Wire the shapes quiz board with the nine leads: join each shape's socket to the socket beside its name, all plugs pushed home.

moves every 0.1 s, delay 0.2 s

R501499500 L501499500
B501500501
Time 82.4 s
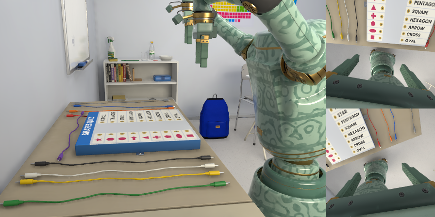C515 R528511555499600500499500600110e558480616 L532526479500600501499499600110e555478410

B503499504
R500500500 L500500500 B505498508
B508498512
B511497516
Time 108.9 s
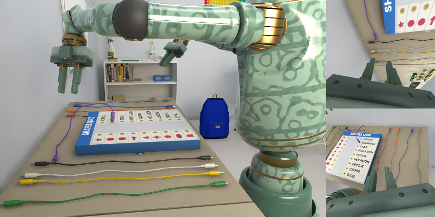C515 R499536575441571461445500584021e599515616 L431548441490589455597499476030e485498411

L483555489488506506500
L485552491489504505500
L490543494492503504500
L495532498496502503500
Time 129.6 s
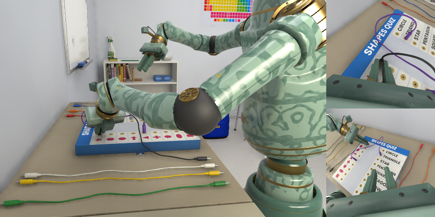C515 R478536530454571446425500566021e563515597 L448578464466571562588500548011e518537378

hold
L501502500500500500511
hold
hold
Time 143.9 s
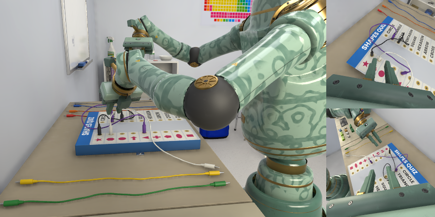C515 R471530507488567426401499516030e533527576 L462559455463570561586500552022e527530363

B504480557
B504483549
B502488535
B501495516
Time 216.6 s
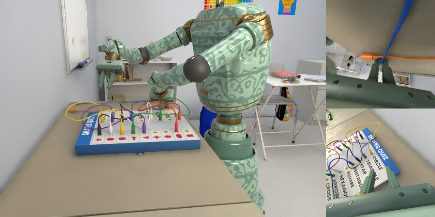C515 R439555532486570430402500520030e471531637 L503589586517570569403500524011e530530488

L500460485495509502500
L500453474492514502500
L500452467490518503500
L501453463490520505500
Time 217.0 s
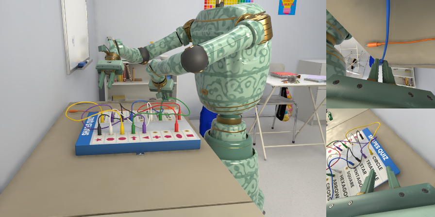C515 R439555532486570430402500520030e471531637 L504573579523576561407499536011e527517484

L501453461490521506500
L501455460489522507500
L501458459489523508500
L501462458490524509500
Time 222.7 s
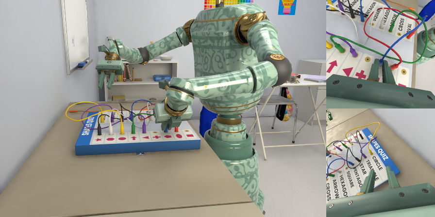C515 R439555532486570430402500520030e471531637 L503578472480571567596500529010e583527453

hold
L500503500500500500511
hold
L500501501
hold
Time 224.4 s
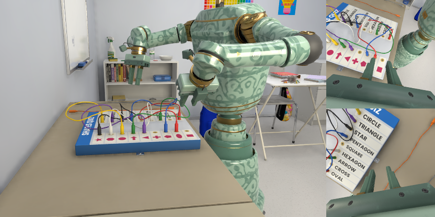C515 R471555553488598485422500563030e464509631 L521555463480571567596500529029e601510448

R530505520515516483500
R531508519514517482500
R530512518512517482500
R529515518511516481500e501514508
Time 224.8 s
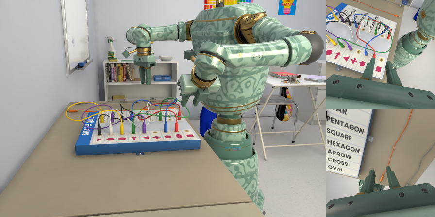C515 R484557562512599509440500580030e464503628 L521555463480571568596500528029e601510448

R530518519509516480500
R530520519508516480500
R531524520507516480500
R532527521506516480500
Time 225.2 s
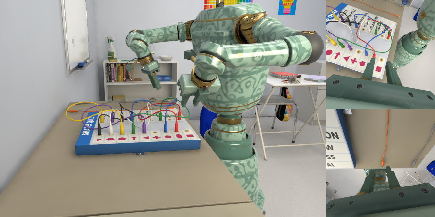C515 R497565570543589517462500593030e464511633 L521555463480571568596500528029e601510448

R528529518504513483500
R517528510502508490500
R508521505501504495500
R502509502
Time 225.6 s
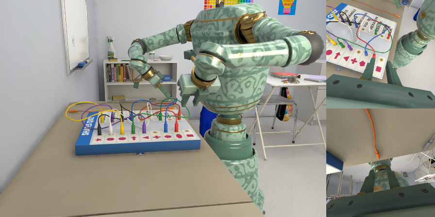C515 R509577579568572512483500599030e468524643 L521555463480571568596500528029e601510448

hold
hold
hold
hold
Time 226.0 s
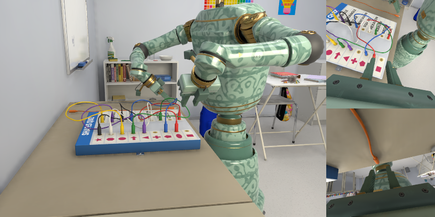C515 R510581579570571511485500599030e469525643 L521555463480571568596500528029e601510448

hold
R500499500
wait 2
R501509497
R502519495499499500500
R502520497
R501516499
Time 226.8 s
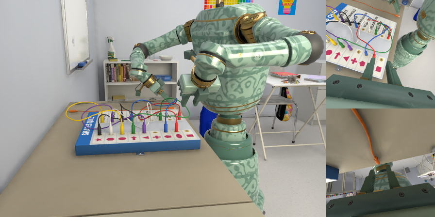C515 R510584578570571511485500599030e470528641 L521555463480571568596500528029e601510448

R500509500
hold
hold
hold
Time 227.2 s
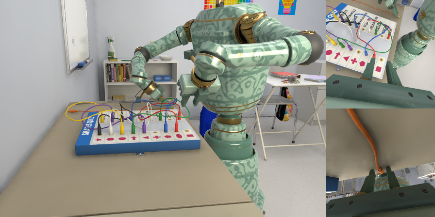C515 R511589578570570511484501599030e471530641 L521555463480571567596500528029e601510448

R500501501500500501470
hold
hold
R501501501
R501494501500499501500
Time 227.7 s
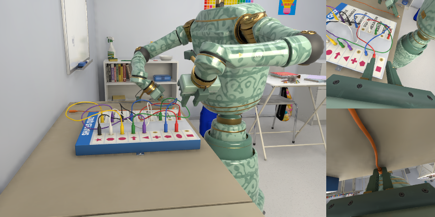C515 R510589577570571511484501599010e471530641 L521555463480571568596500528029e601510448

R500481500500496501500e496491498
R499469495499490504500e492483487
R499464488498483507500
R499466482498479509500
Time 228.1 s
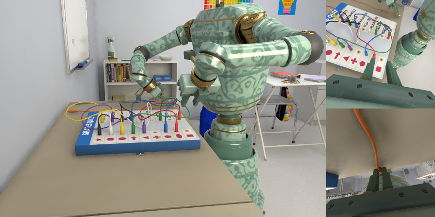C515 R510584577568572514479501598010e469526638 L521555463480571568596500528029e601510448

R498470479496477510500
R498473478494477511500
R498477478493479511500
R498480476491479511500
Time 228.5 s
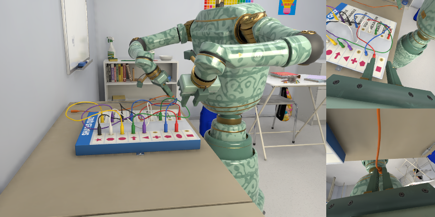C515 R510569569550582529449501586010e466513621 L521555463480571568596500528029e601510448

R498483475490480511500e505487473
R498487474488481511500
R498492473486481511500
R498495473485482511500
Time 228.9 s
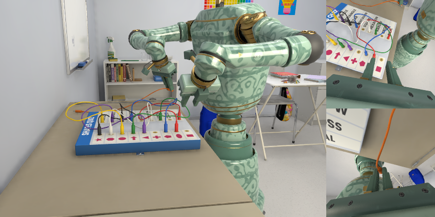C515 R509561558525593528424500566010e468506608 L521555463480571568596500528029e601510448

R499498473484483510500
R498500472482484508500
R498500472481485508500e505525500
R498500472480486507500
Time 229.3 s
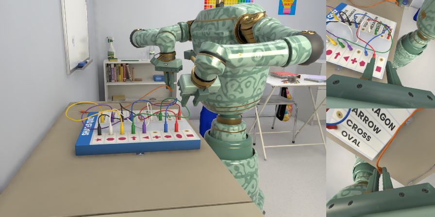C515 R508559545504599509409500542010e471510603 L521555463480571568596500528029e601510448

R498501471478487506500
R499506473477488505500
R499513475477488505500
R499519478477489504500
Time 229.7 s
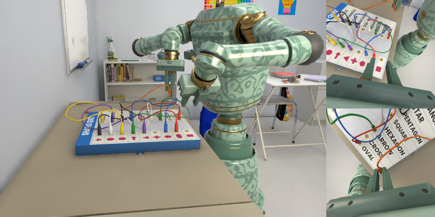C515 R507560533496597478402501522010e474525606 L521555463480571568596500528029e601510448

R500525482476491502500
R500523479476492502500
R500514469477492502500
R500507464482494501500
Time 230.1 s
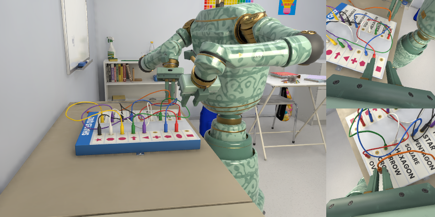C515 R507569523498584445400501506010e483546618 L521555463480571568596500528029e601510448

R500503468
R501501478
R501501491499500499500
hold
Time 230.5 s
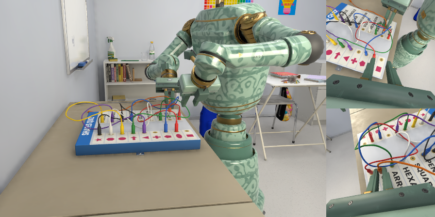C515 R507571508501571430400500498010e488550614 L521555463480571568596500528029e601510448

R500500501
hold
hold
hold
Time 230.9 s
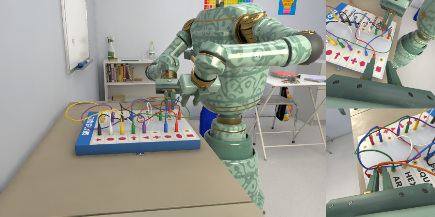C515 R507571507502570429400501498010e488550614 L521555463480571568596500528029e601510448

R500504500
R500509500
R501509500
R500506500
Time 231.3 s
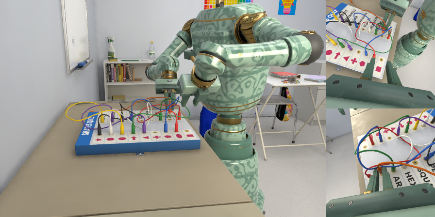C515 R507573507502571429400501498010e489551614 L521555463480571568596500528029e601510448

R500505500
R500506500
hold
hold
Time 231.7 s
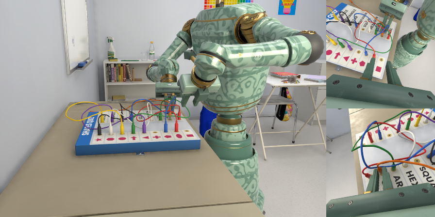C515 R507576507502570429400501498010e490552615 L521555463480571568596500528029e601510448

hold
R501507500
R501511500
R501512500
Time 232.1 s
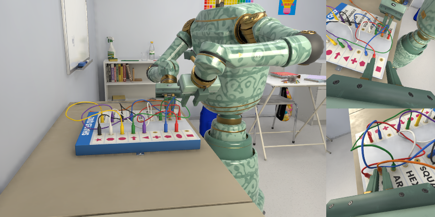C515 R507577507501570429400500498010e490552615 L521555463480571568596500528029e601510448

R501514500
R501513500502500500500
hold
R500504500
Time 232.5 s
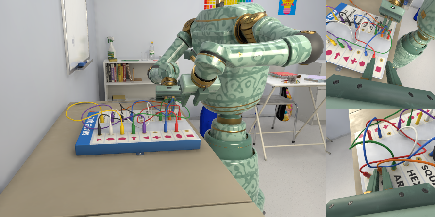C515 R507578507501569428400500499010e491553616 L521555463480571567596500528029e601510448

R500500500
R500501500
R500503500
hold
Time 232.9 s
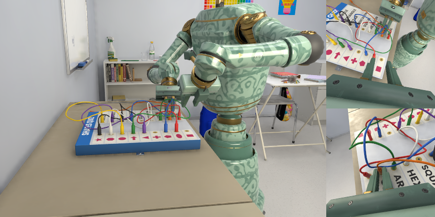C515 R507578507501570429400500499010e491553615 L521555463480571568596500528029e601510448

hold
R500503500501500500512
hold
hold
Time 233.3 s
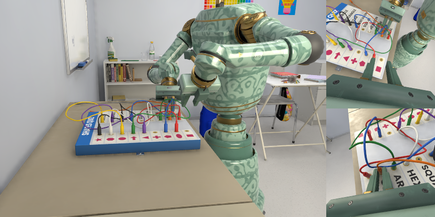C515 R507579507501570429400500498021e491553616 L521555463480571568596500528029e601510448

hold
R500498502
R500490509
R500481517
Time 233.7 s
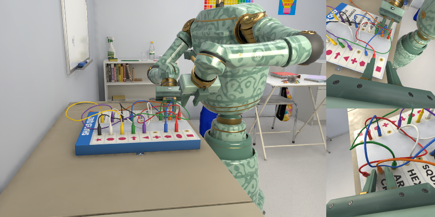C515 R507579507501571429400500498022e491553616 L521555463480571568596500528029e601510448

R500471520
R500464517
R501466509
R501474501
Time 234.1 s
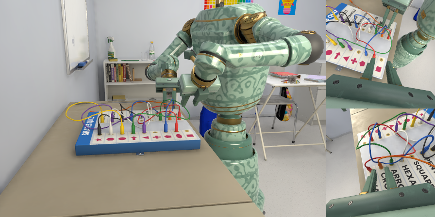C515 R507567515501570429400500499022e486550620 L521555463480571568596500528029e601510448

R501485499
hold
R500499500
hold
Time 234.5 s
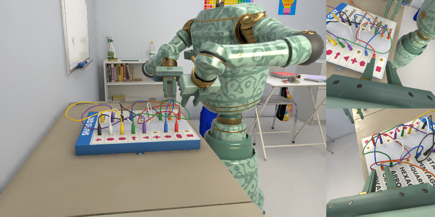C515 R507560515501571429400500498022e484546618 L521555463480571568596500528029e601510448

B500500499
B500504490
B501510473
B501516456
B502520445
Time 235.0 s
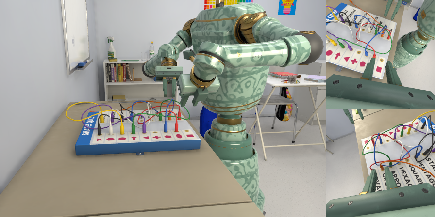C515 R506560516500570429400500501022e485546620 L518555463481571568597500526029e596510446

B502521441
B502520445
B501517454
B501511471
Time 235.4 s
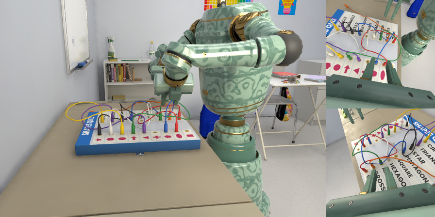C515 R497560522488571430402500518022e495546628 L501555468493571570600500509029e574510437

B500504489
hold
hold
hold
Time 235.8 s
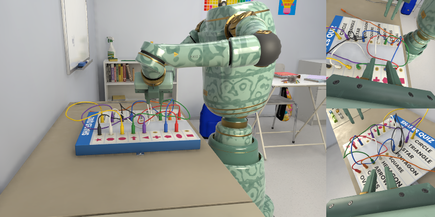C515 R494560525483571431403500525022e498546630 L493555471499571570600500502029e567510436

hold
hold
R500499502500500500508 L501497500
R495497511 L501485499496499500500
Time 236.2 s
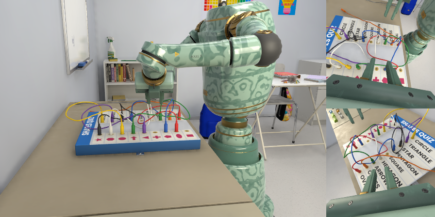C515 R494560525483571431403500525022e498546630 L494555471498571570600500502029e567510436

R488495522 L502471498492498500500
R483493534 L502458499487497500500
R478491542 L499450502482496499500
R476492546 L487456516480496499500
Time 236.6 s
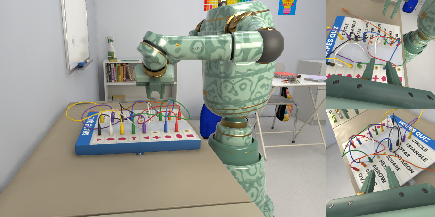C515 R490559532483571431403500525030e497544640 L494546470497577564600500505029e569505435

R475494548 L474468530479498499500
R473497549 L467478538478500498500
R473498549 L465486541477501498500
R475499548 L465491542478504499500
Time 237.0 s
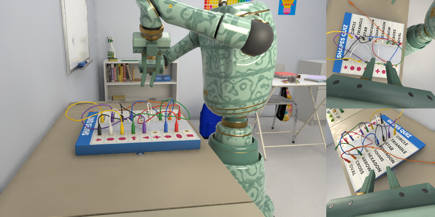C515 R479555552482570431403500525030e499538661 L487529479497593537600500509029e550502439

R475500548 L465494543478507500500
R476500547 L464497544478510501500
R478500543 L465499543478512502500e453472552
R482500534 L466501541480515502500e461473554
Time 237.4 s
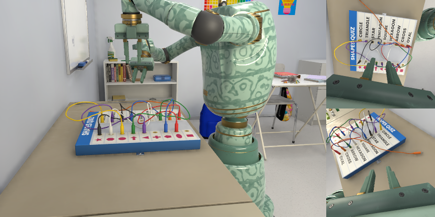C515 R467555574482570431403500525030e506531678 L470525498500600503600500501029e522493457

R487500524 L468502539482517503500e468485554
R493500512 L469505537484520505500e474500550
R499499504 L471507536486521505500e481504545
R501499500 L473510534487522506500e485511540
